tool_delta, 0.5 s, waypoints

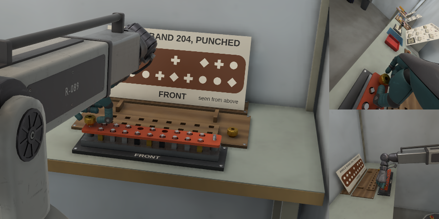R -158 554 1161, 1 100 1, -97 1 26, 17, tips 17 22 104, 17 73 105, 6 36 86, -9 31 79, -18 32 70. Base. Camera 604, 1 41 91, 100 -3 0

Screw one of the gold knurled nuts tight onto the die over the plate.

R500501500498500391501t500500500i500500500m500500500r500500500l500500500 B500500500
